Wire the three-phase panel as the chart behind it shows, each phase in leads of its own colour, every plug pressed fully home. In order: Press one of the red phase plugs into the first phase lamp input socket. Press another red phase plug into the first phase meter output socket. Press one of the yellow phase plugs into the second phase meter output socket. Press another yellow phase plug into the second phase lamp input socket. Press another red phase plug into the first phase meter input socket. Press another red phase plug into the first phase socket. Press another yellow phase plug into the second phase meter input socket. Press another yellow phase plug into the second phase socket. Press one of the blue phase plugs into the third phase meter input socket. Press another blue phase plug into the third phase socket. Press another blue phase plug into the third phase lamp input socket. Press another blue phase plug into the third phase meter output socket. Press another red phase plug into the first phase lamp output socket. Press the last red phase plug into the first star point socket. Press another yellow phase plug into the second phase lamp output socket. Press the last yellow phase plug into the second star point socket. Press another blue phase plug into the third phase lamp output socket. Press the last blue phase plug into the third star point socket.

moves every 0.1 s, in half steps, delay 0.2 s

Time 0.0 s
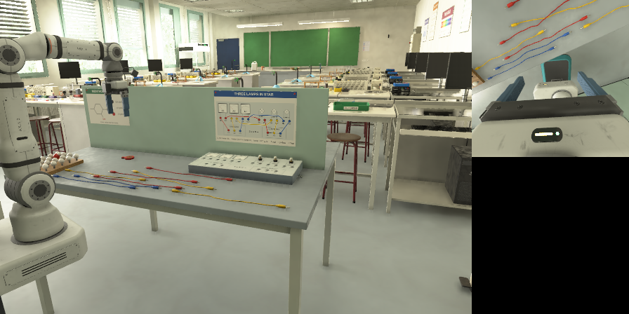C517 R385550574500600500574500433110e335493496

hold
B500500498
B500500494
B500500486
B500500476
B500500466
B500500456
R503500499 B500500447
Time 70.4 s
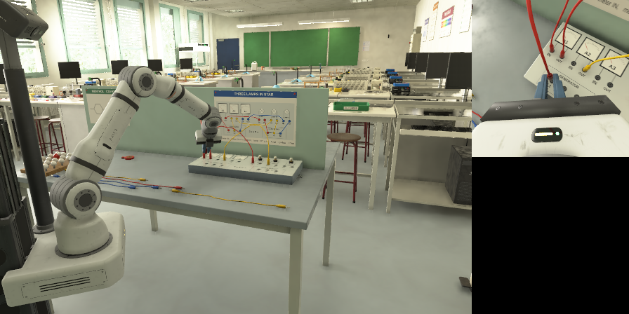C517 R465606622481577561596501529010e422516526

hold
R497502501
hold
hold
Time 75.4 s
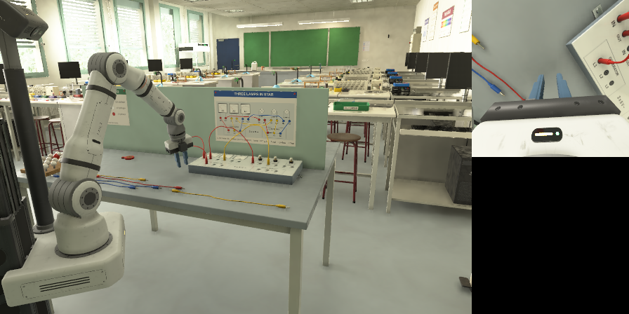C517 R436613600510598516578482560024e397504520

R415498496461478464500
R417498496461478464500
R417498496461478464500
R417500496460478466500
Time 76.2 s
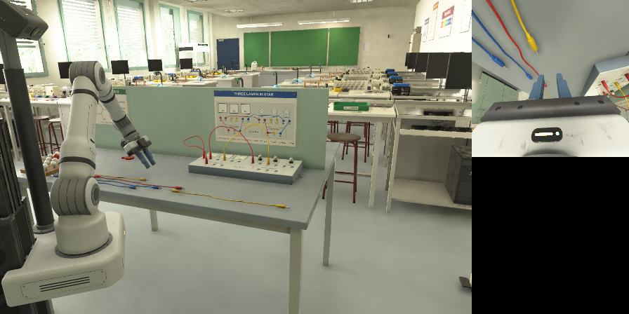C517 R402613598558578477546491588024e373514538

R488542498482490484500
R496526499492496493500
hold
R501502498
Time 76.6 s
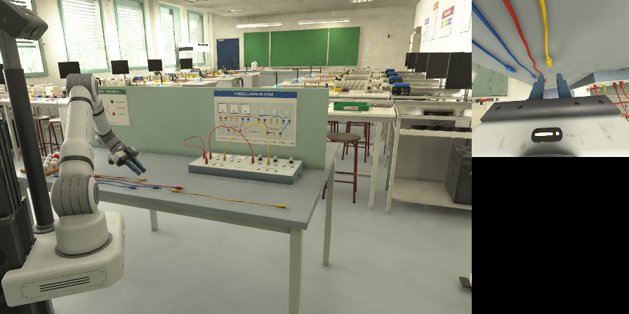C517 R396621599572563472537499593024e366523547

hold
hold
R500500500
hold
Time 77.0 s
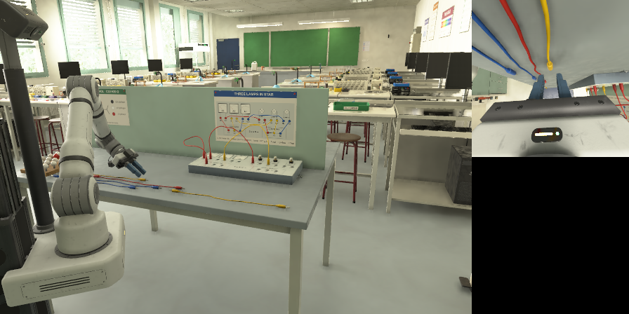C517 R395621598572563472537500593024e366523547

hold
R499508502499500502500
R501516503501500504500
R501524503
R500524500
R500520500
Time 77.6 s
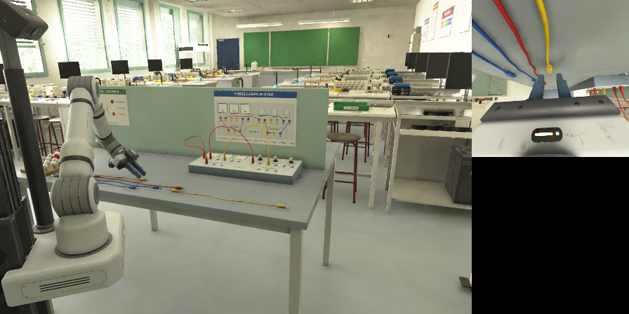C517 R396624599571564472537500593024e366524548

R500512500
R500506500
hold
hold
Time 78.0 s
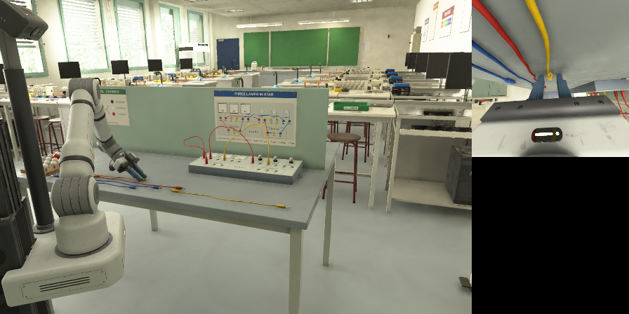C517 R396627599571564472537500593024e366525549

R500500500500500500476
hold
hold
hold
hold
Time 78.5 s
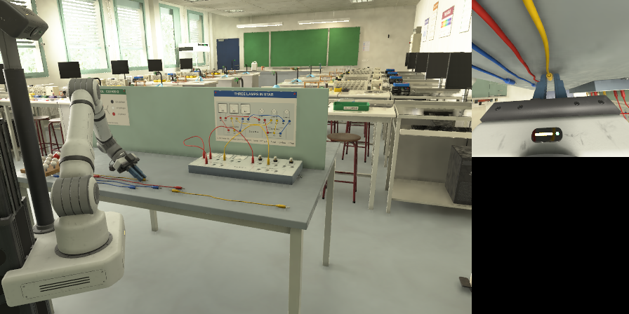C517 R396627599571564472537500593011e366525549

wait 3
R500470500508506507500
R504438501519512512500
R522416505528520517500
R541418509533524521500
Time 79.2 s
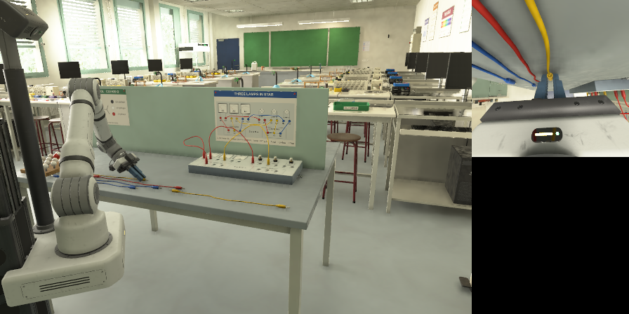C517 R396623599569567472539498592010e368521545

R563430514534526524500
R579444515536524524500
R589458516537524522500
R594464520537526522500
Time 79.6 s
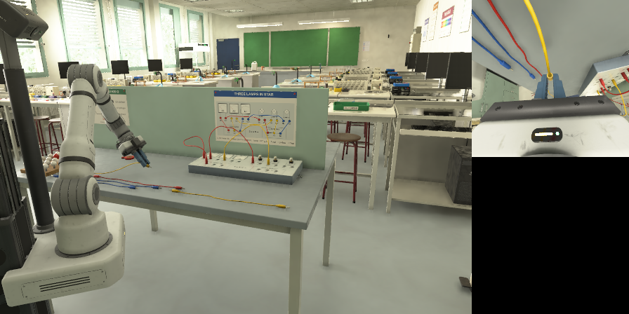C517 R405608601553582480555485582010e379510533

R597468519537526522500
R596472520537524522500
R599476519537524522500
R599480519537526522500
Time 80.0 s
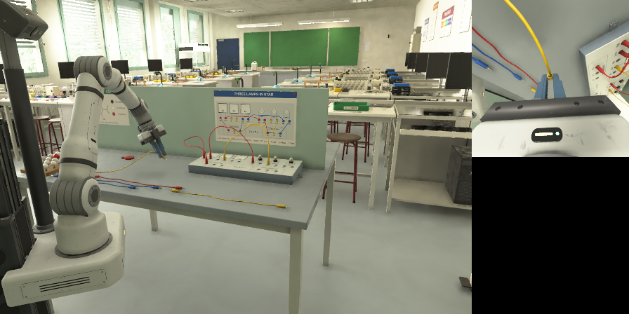C517 R424601605536593494572476566010e390506525

R601484520539526523500
R602488522539526523500
R603494520537524522500
R604498523537524522500
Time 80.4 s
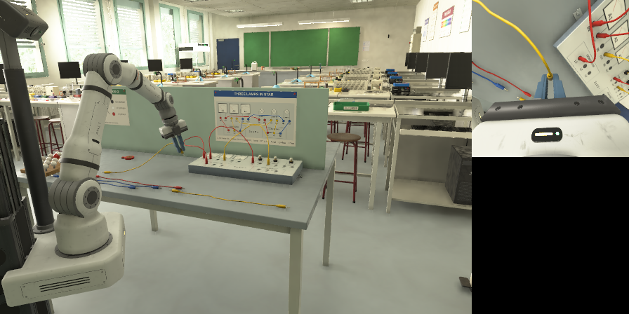C517 R444597609521597514586475545010e400505521

R602500529537526522500
R600500536537526522500
R587508557537526522500
R568514575537526522500
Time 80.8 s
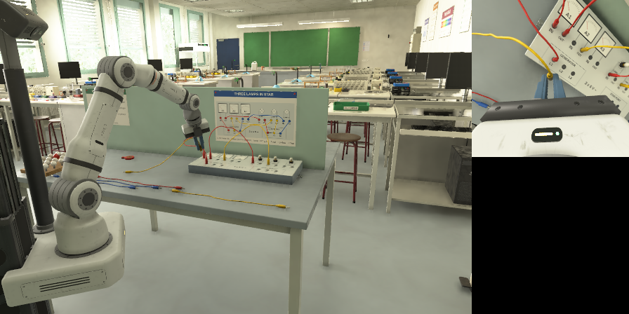C517 R465597614510593536596481523010e412510522

R540526593537524522500
R516534595536522520500
R503546575527516515500
R498550546514510509500
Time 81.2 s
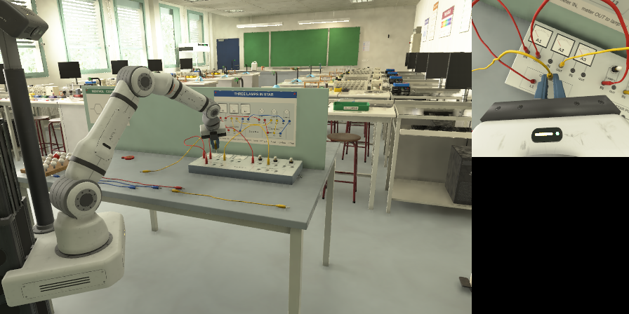C517 R477601630503582557600494502010e422519530

R496536520507504504500
R496518507
hold
hold
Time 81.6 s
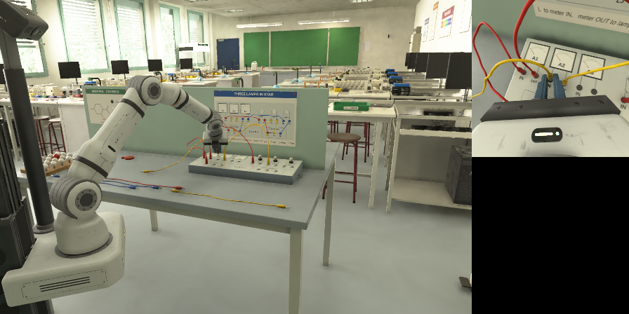C517 R478609638503576565600500496010e424524534

hold
hold
hold
hold
R497504501
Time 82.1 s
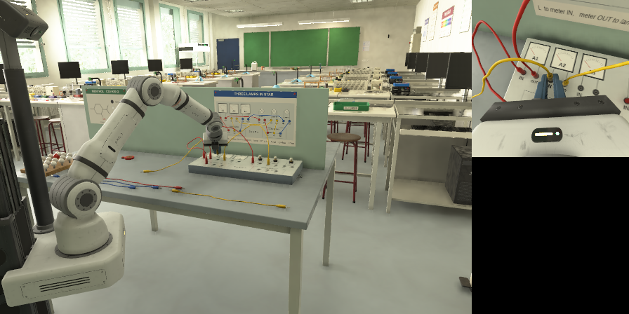C517 R478609638503576565600500496010e424524534

R497508501
R497512501
R499510502
R500508500
R500508500
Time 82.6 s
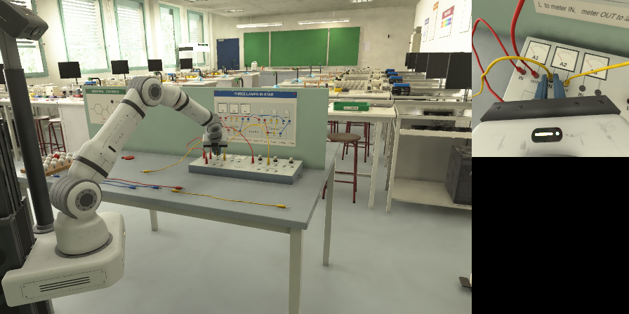C517 R477611638502576564600500496010e425525535

R500510500
R500512500
R498514499
R498514499
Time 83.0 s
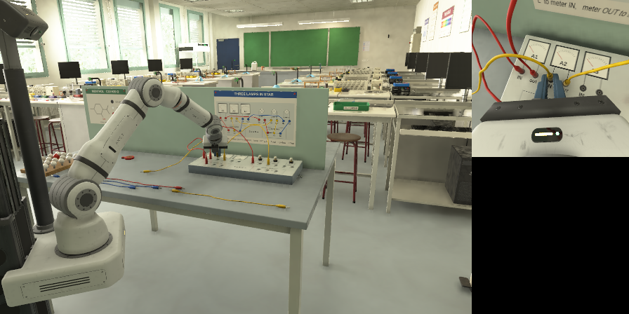C517 R477613638503576565600500496010e425525535

R498516499
R498518499
R498518499
R497520501
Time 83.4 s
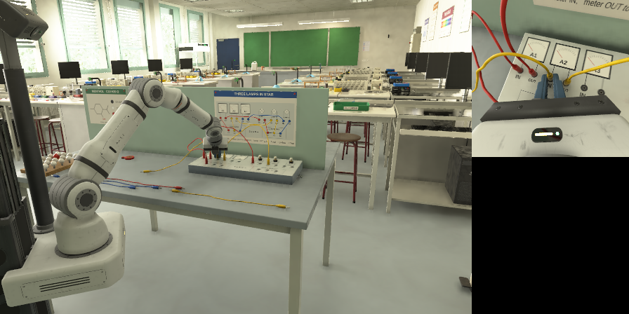C517 R477615638503576565600500496010e425526536

R497522501
R497524501
R498518499
hold
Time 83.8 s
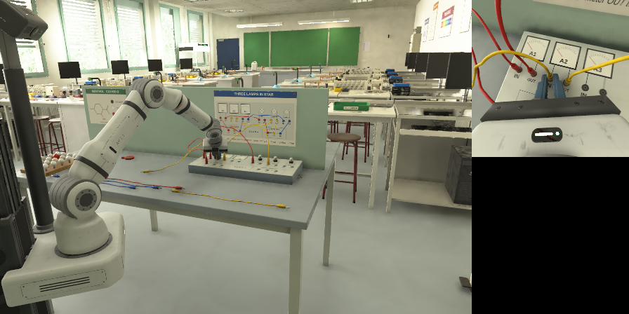C517 R477616638503575566600500496010e426526536

hold
R498512499
R498504499496500501513
hold
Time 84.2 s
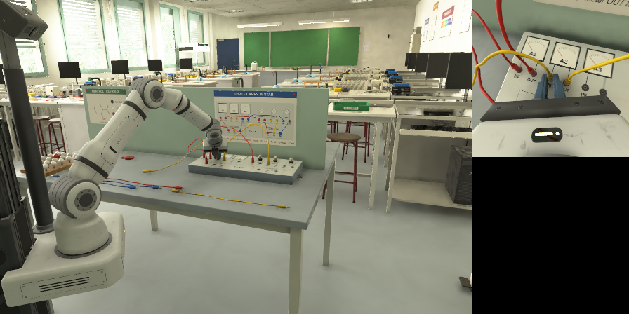C517 R477616638503575566600500496010e426526536

hold
hold
R499494496
R497474476
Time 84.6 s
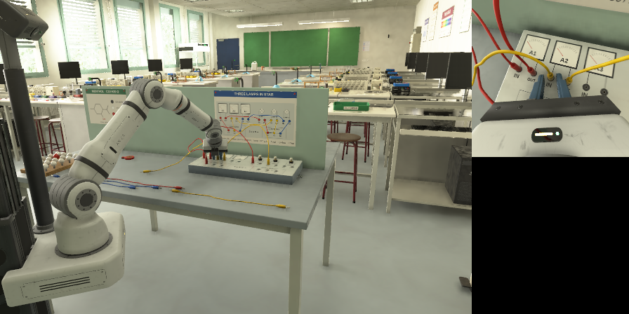C517 R477617638503576564600500496023e426526536

R492450453497502501500
R477430440489508509500
R458426440479516519500
R436432456469522526500
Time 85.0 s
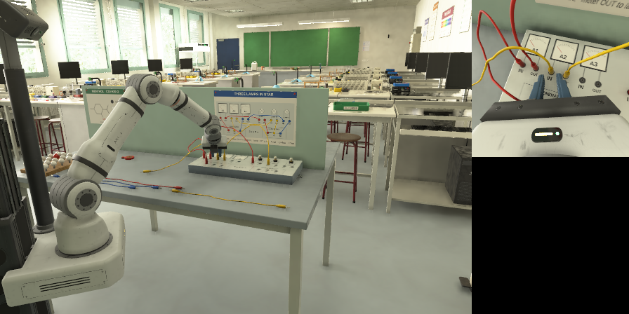C517 R475608631502578562600502493023e422519530

R417440469463526530500
R406450486458530533500
R400460497458530533500
R394466504458530533500
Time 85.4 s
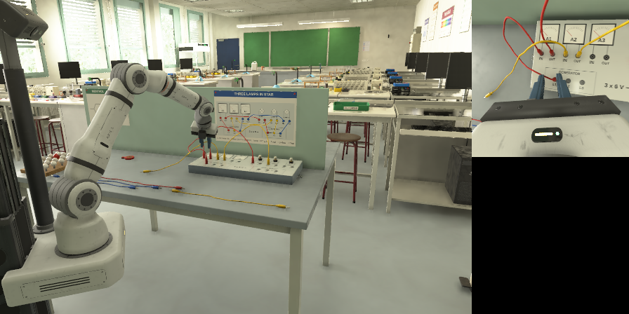C517 R460596624495590543595517474023e413512526

R389472504458530533500
R387486504457530535500
R387502506457530535500
R389522506459530535500
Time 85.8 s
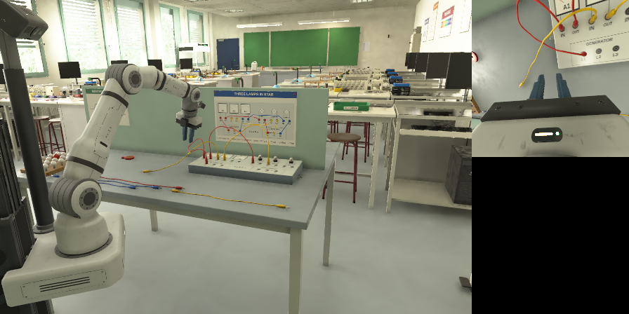C517 R439590624481597518582526448023e408515533

R391536507460530533500
R398548505460530533500
R399552505460530533500
R403556507459530535500
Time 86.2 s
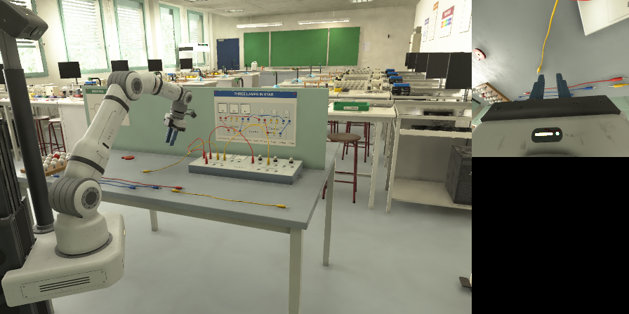C517 R417596625461592497562524426023e406522543

R406558505460528533500
R414564506460528533500
R425568505462528532500
R448570504468526528500
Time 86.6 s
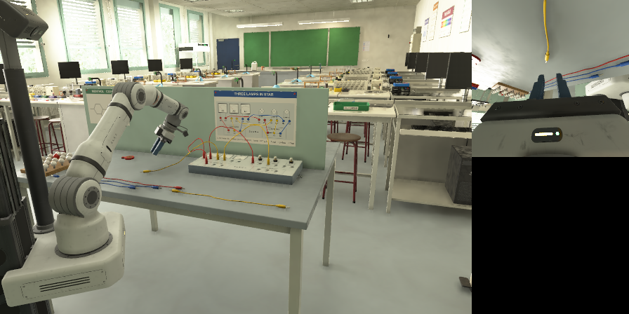C517 R398608626439578483541512410023e405532553

R470564501476520522500
R489540501486510512500
R498518499
R500504500
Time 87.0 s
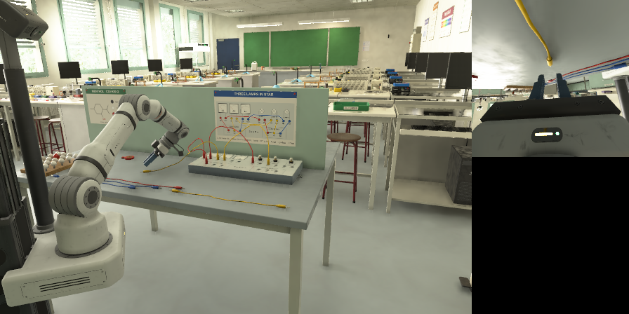C517 R391620627426564479527500404023e407543559

hold
R500500500
hold
hold
R500510500
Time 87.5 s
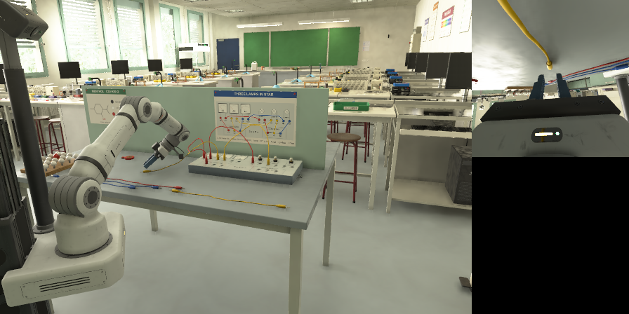C517 R391621627426564479527500404023e407543560

R500520500503500499500
R501528498
R501526498
R502520501
R500512500
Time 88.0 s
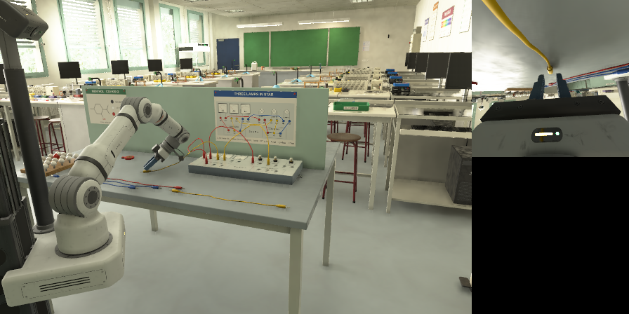C517 R391625626426564480527501404023e408545560

R500504500
hold
R500502500500500500477
hold
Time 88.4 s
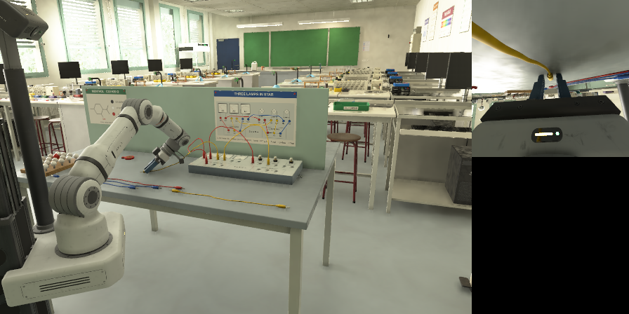C517 R391627627426564480527501404024e408546561

hold
hold
hold
hold
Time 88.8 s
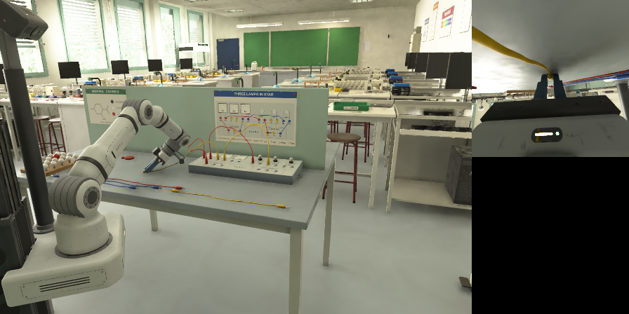C517 R391627626426564479527500404011e408546561

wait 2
R502472501509492492500
R508444501520486483500
R521422499529480476500
R535426495531476474500
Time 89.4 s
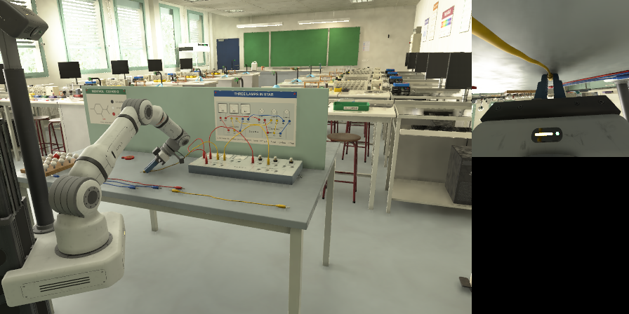C517 R391624627429567480530503405010e406541558

R554436494532474472500
R568446492532474472500
R577456489534476473500
R583464491534476473500
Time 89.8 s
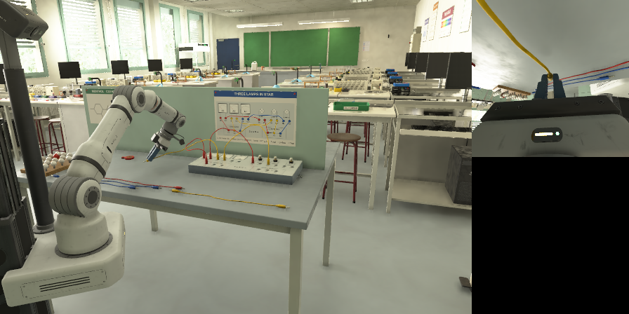C517 R400610626445583486547517413010e404529550

R585468490534474473500
R587470490532474472500
R589474491532476472500
R589474491534476473500
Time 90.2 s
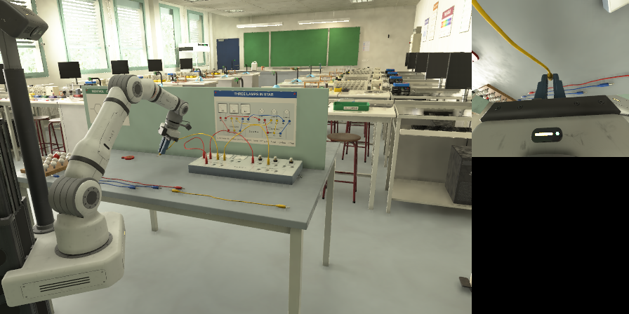C517 R416603624463593499565526429010e406520541

R589478491534476473500
R589480491534476471500
R589486491533476471500
R590488489532476472500
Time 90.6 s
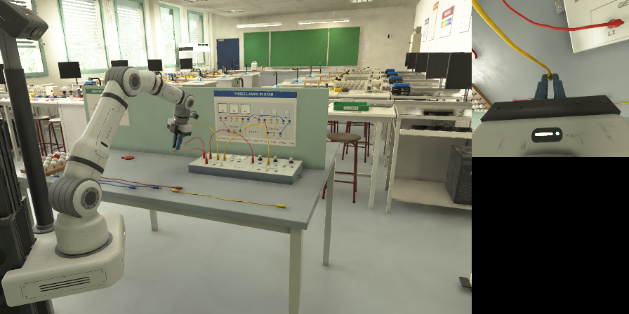C517 R435598622479596517581527448010e408514531

R591490491534476473500
R591492491534476473500
R589500491534476473500
R587508492534476473500
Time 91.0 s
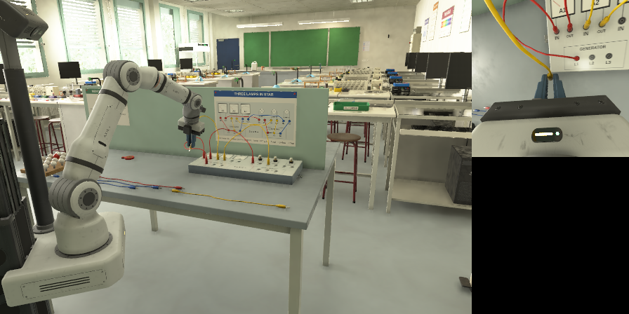C517 R453596620492593537593520469010e411510524

R578526493534476473500
R567542494532476472500
R544556495524484478500
R521558499513490487500
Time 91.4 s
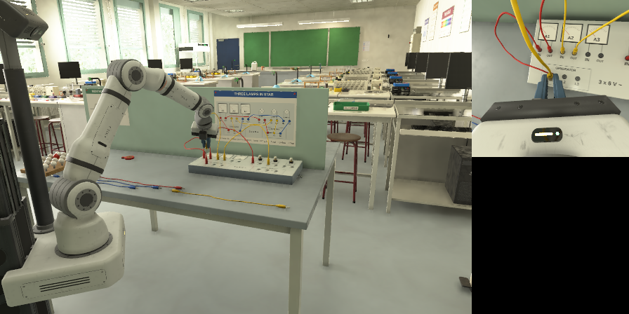C517 R470599619500582557599508489010e417511521

R504540499506496496500
R500518500
R498504499
hold
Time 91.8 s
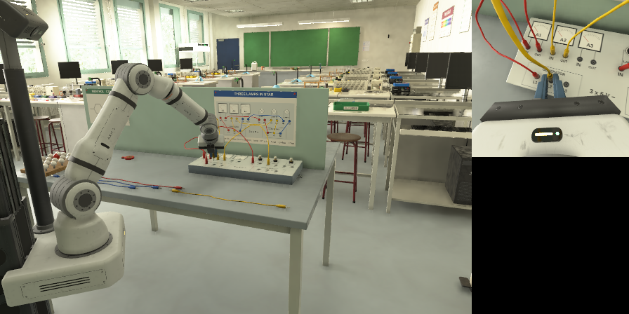C517 R474608619502576565600501495010e420513522

hold
hold
hold
hold
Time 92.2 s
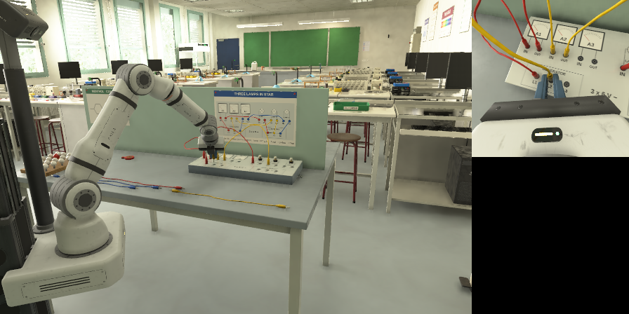C517 R474609619502576564600501496010e420514523

hold
R500502500
R500506500501500496500
R500510500
R500510500501500496500
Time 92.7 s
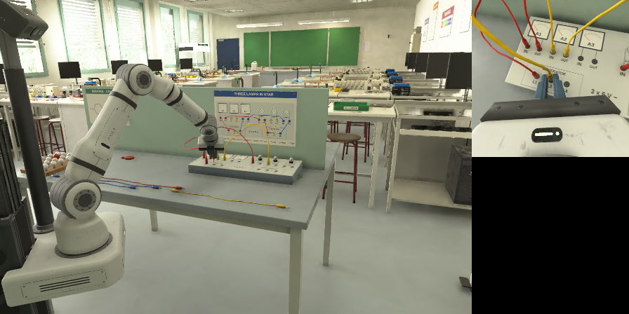C517 R474609619503576565600500496010e420514523

R500510500
R500508500
R500508500
R500510500
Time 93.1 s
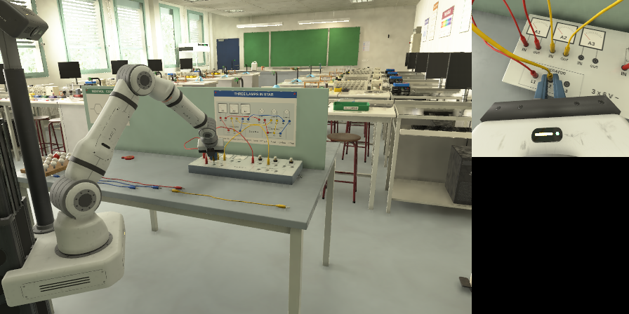C517 R474611619504576565600498496010e421514523

R500512500
R500512500
R500514500
R500516500
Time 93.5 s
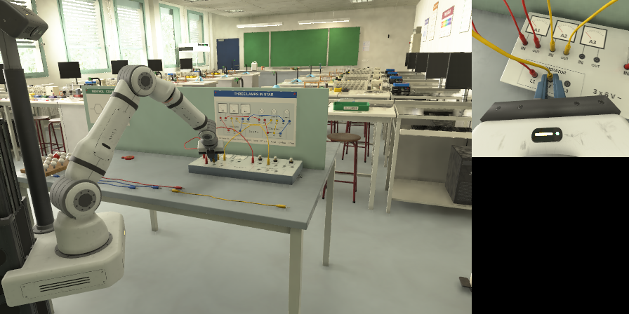C517 R474613619504575565600498496010e421515524

R500518500
R500518500
R500520500
R500522500
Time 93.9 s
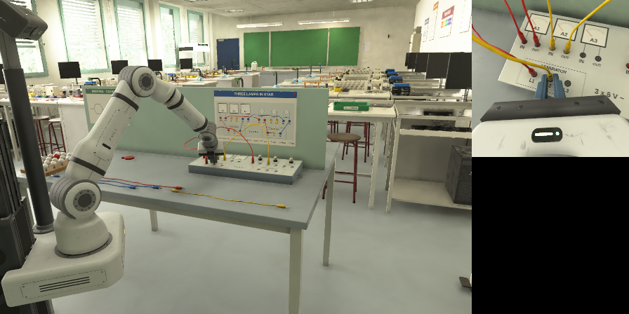C517 R474615619504575566600498496010e422515525

R500522500
R500518500
hold
hold
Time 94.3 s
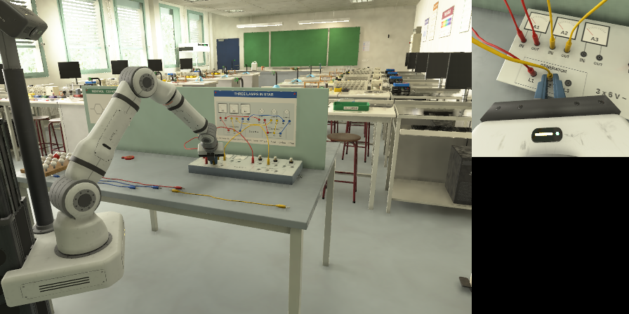C517 R474616619504575566600498496010e422516525

hold
R500510500
R500504500496500501514
R500502500
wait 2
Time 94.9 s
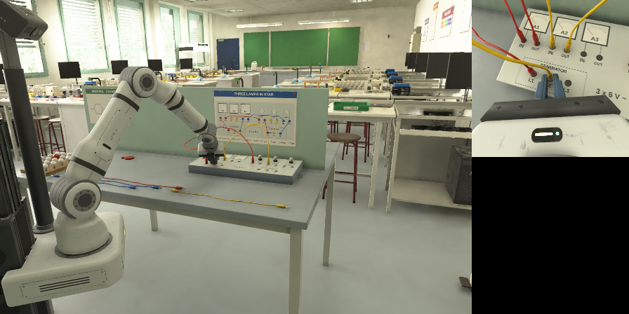C517 R474616619504576565600498496015e422516525

R498496493
R496490467
R491482436
R482476412493496496500
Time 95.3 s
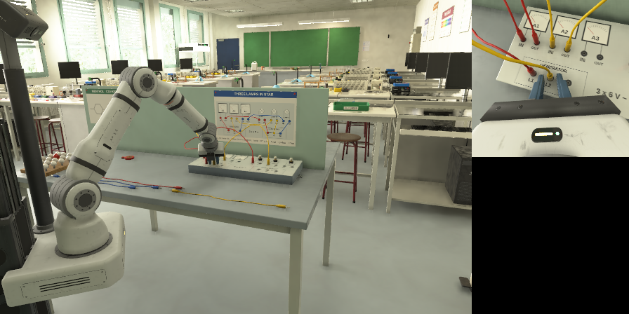C517 R474616618504576565600498496024e422515523

R471478409484490491500
R453488424472480483500
R441498443461474477500
R434502458455472475500
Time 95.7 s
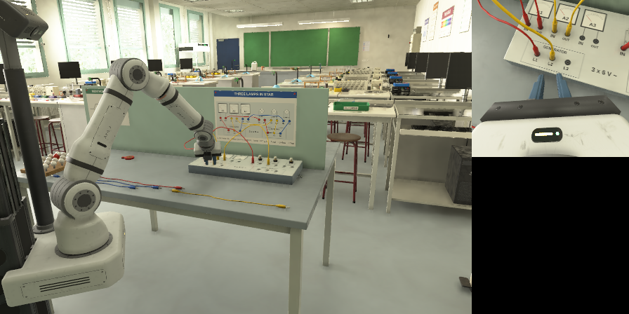C517 R469612601505580560600494500024e414506513

R432502463454472473500
R431502465454470473500
R430502469454470473500
R432502470454470473500
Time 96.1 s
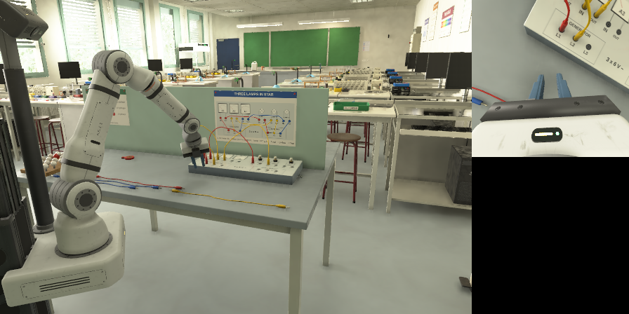C517 R456612592511593536595479524024e404502511

R432502470454470473500
R432500470454472473500
R434498470454472473500
R434498470456470473500
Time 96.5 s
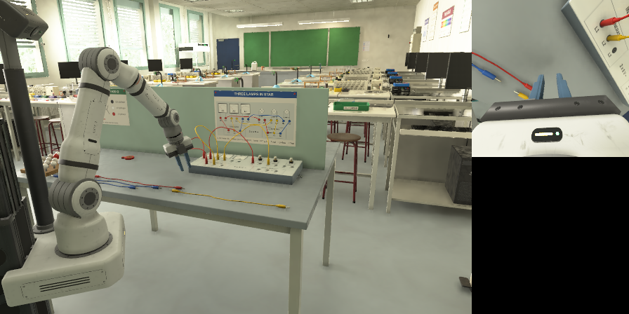C517 R442612586525596509582474550024e395501513

R434498470456470473500
R434500470456472473500
R435502473456472473500
R439512474456472473500
